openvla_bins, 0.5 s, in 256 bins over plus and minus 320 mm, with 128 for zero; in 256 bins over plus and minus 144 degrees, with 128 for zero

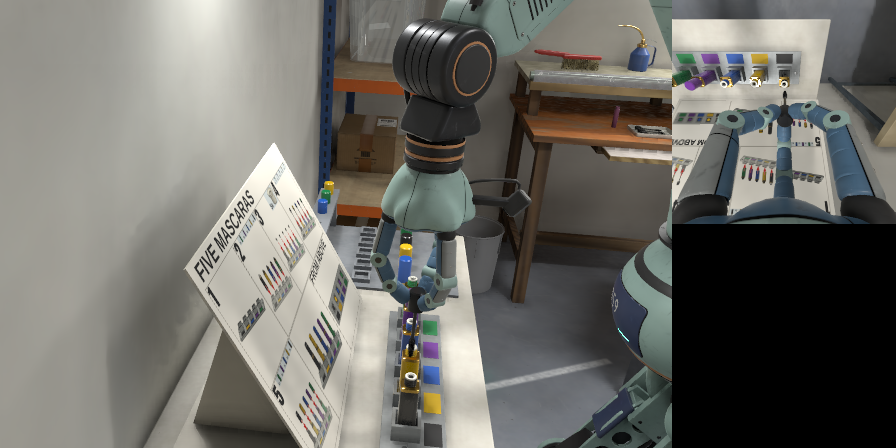R 91 75 723, -4 91 41, -60 31 -74, 13, tips 0 -13 146, 13 7 146, -13 8 146. Base. Camera 559, 4 -91 -41

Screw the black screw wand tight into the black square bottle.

129 136 132 128 128 128 0 128 128 128 128 128 128 128 128 128 128 128 128
